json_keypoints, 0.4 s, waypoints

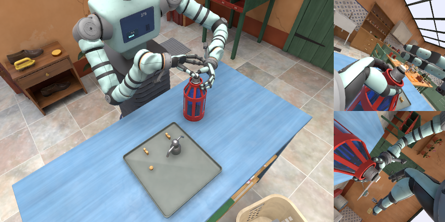R 522 2 285, 87 45 -22, -47 88 -6, 79, tips 13 -7 104, 18 84 106, 4 85 105. L 515 7 210, -9 -99 -9, -100 9 0, 50, tips 13 -10 104, 18 -71 105, 4 -75 105. Base. Camera 965 -459 812, -52 35 -78, 61 79 -6
{"right": {"points": [418.1, -51.9, 311.5, 545.2, -41.4, 287.8, 498.7, 45.3, 281.7], "thumb": [12.7, -7.0, 104.0], "index": [17.6, 83.7, 106.0], "middle": [3.5, 84.6, 105.3]}, "left": {"points": [525.5, 126.3, 220.8, 480.1, 10.3, 210.2, 550.1, 4.2, 210.3], "thumb": [13.1, -10.1, 104.4], "index": [17.7, -71.2, 105.2], "middle": [4.0, -74.8, 104.9]}, "base": [0.0, 0.0, 0.000]}

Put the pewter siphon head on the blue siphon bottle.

{"right": {"points": [426.4, -67.4, 336.6, 543.8, -68.6, 291.2, 522.8, 4.0, 298.3], "thumb": [12.8, 6.1, 104.3], "index": [17.6, 73.8, 105.4], "middle": [3.5, 73.1, 105.3]}, "left": {"points": [525.1, 126.4, 221.4, 487.4, 9.7, 210.0, 542.8, 5.0, 210.1], "thumb": [18.1, -51.8, 89.5], "index": [17.3, -42.3, 99.2], "middle": [4.0, -58.1, 101.9]}, "base": [0.3, 0.1, 0.000]}
